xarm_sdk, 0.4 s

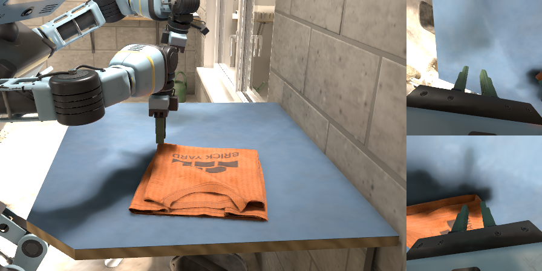R 552 -22 858, 0 1 -100, 2 100 1, 28. L 552 252 987, -21 16 -96, 16 -97 -20, 28. Base. Camera 670 -1190 1302, 0 94 -35, 100 2 3
right.set_servo_cartesian([552.0, -22.1, 858.5, 179.7, 0.0, 178.7])
right.set_gripper_position(217)
left.set_servo_cartesian([552.1, 252.0, 986.6, -168.3, 10.3, 11.5])
left.set_gripper_position(213)
base.move(0.0, 0.0, 0.0)

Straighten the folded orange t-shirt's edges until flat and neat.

right.set_servo_cartesian([551.1, -21.8, 847.3, 179.7, 0.0, 178.7])
base.move(-0.1, -0.1, 0.0)
